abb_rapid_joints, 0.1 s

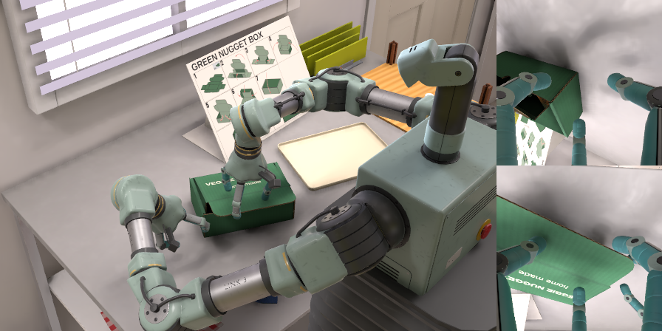R joints 83 0 -81 96 121 -124 77, 439 89 138, 9 0 -100, 51 86 4, 88, tips 0 -52 147, 45 26 147, -45 26 147. L joints 45 43 -36 93 121 -107 -20, 511 209 73, 2 -57 -82, -2 82 -57, 76, tips 0 46 146, 40 -23 146, -40 -23 146. Torso joints 412. Base. Camera -383 890 1164, 55 -55 -63, -70 -71 0
T_ROB_R: MoveAbsJ [82.6,0.2,-81.3,95.6,121.2,-124.1,77.3], vmax, fine, tool0;
T_ROB_R: g_MoveTo 87.7;
T_ROB_R: Set_thumb [0.0,-51.8,146.6];
T_ROB_R: Set_index [45.0,25.9,146.5];
T_ROB_R: Set_middle [-45.0,25.8,146.9];
T_ROB_L: MoveAbsJ [45.3,43.0,-36.5,92.9,121.5,-107.0,-20.5], vmax, fine, tool0;
T_ROB_L: g_MoveTo 76.0;
T_ROB_L: Set_thumb [0.0,46.1,146.5];
T_ROB_L: Set_index [40.0,-22.7,146.4];
T_ROB_L: Set_middle [-39.8,-23.0,146.4];
Set_torso [412.0];
Set_base [0.0,0.0,0.0];

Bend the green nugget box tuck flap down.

T_ROB_R: MoveAbsJ [82.5,0.3,-81.2,95.7,121.0,-124.0,77.3], vmax, fine, tool0;
T_ROB_R: g_MoveTo 98.3;
T_ROB_R: Set_thumb [0.0,-59.8,146.6];
T_ROB_R: Set_index [48.2,27.4,147.3];
T_ROB_R: Set_middle [-48.4,28.4,147.0];
T_ROB_L: MoveAbsJ [45.3,43.0,-36.5,92.9,121.5,-107.0,-20.4], vmax, fine, tool0;
T_ROB_L: g_MoveTo 76.4;
T_ROB_L: Set_thumb [0.0,46.2,146.5];
T_ROB_L: Set_index [40.0,-22.4,146.4];
T_ROB_L: Set_middle [-39.9,-23.2,146.2];
